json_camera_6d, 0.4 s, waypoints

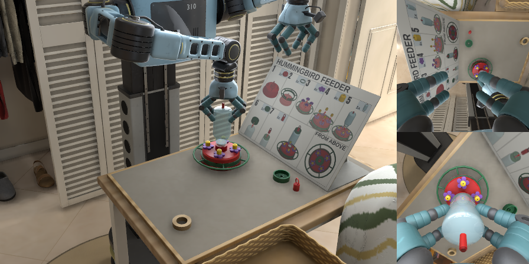R 74 -36 1271, -1 89 46, 99 8 -14, 37, tips 19 -26 113, 19 26 114, -19 27 113, -19 -27 113. L 254 -216 1138, -2 89 47, -83 25 -50, 45, tips 19 31 115, 19 -31 115, -19 -31 115, -19 31 115. Base. Camera 711, 1 -89 -46
{"right": {"position": [0.074, -0.036, 1.271], "rotation": [0.162, -0.455, 0.876, 0.987, 0.080, -0.141], "gripper": 0.037, "thumb": [0.019, -0.026, 0.113], "index": [0.019, 0.026, 0.114], "middle": [-0.019, 0.027, 0.113], "ring": [-0.019, -0.027, 0.113]}, "left": {"position": [0.254, -0.216, 1.138], "rotation": [0.554, 0.395, -0.733, -0.832, 0.246, -0.497], "gripper": 0.045, "thumb": [0.019, 0.031, 0.115], "index": [0.019, -0.031, 0.115], "middle": [-0.019, -0.031, 0.115], "ring": [-0.019, 0.031, 0.115]}, "base": [0.000, 0.000, 0.000]}

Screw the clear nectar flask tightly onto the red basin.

{"right": {"position": [0.073, -0.033, 1.273], "rotation": [0.916, -0.181, 0.358, 0.401, 0.430, -0.809], "gripper": 0.022, "thumb": [0.019, -0.013, 0.106], "index": [0.019, 0.005, 0.102], "middle": [-0.019, 0.004, 0.100], "ring": [-0.019, -0.004, 0.101]}, "left": {"position": [0.254, -0.216, 1.137], "rotation": [0.554, 0.394, -0.733, -0.832, 0.247, -0.496], "gripper": 0.046, "thumb": [0.018, 0.031, 0.115], "index": [0.019, -0.031, 0.115], "middle": [-0.019, -0.031, 0.115], "ring": [-0.019, 0.031, 0.115]}, "base": [0.000, 0.000, 0.000]}
